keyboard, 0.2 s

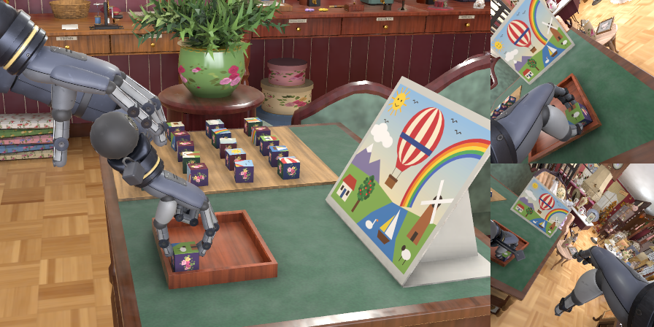R -159 265 773, 20 98 5, 95 -21 24, 96, tips 15 -12 123, 21 106 124, 4 106 125, -13 107 122, -28 104 102. L -90 522 1007, 0 100 0, -97 0 -24, 36, tips 15 -20 124, 23 -71 125, 6 -71 125, -10 -42 56, -22 -41 51. Camera 578, 1 35 94, 100 -2 0

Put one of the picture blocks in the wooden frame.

L> a1 f6 s2 x15
